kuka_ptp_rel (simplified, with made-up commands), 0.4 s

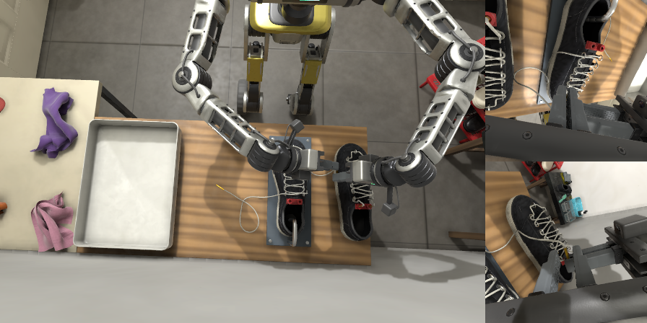R joints 80 16 -67 68 -65 61 -135, 541 86 1059, 0 87 -50, 7 50 86, 20. L joints 103 29 -97 61 -54 79 30, 568 113 1047, 0 -50 -87, 0 -87 50, 3. Torso joints 386. Base. Camera 687 -129 1866, -18 -2 -98, -5 100 -1

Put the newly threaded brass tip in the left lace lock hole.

R: PTP_REL {A1 -0.44, A2 -1.13, A3 -0.12, A4 -0.75, A5 -0.53, A6 -0.46, A7 -1.97}
L: PTP_REL {A1 -0.03, A2 0.02, A3 0.02, A4 -0.04, A5 0.01, A6 0.02, A7 -0.06}
L: GRIP(0.0)
